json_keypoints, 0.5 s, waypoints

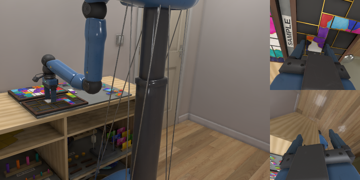R 403 -624 131, 0 0 -100, -78 -62 0, 94. L 385 312 42, 0 0 -100, -100 0 0, 70. Base. Camera -867 860 532, 68 -67 -30, -69 -72 6
{"right": {"points": [402.6, -624.2, 250.5, 447.7, -588.6, 130.7, 358.4, -659.5, 130.4]}, "left": {"points": [385.3, 311.4, 161.6, 340.5, 311.5, 41.5, 430.2, 311.8, 41.6]}, "base": [0.0, 0.0, 0.000]}

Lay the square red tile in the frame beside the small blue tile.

{"right": {"points": [402.5, -624.3, 250.5, 447.6, -588.7, 130.8, 358.3, -659.6, 130.3]}, "left": {"points": [432.7, 127.5, 181.3, 391.5, 109.9, 61.3, 474.2, 144.5, 61.3]}}
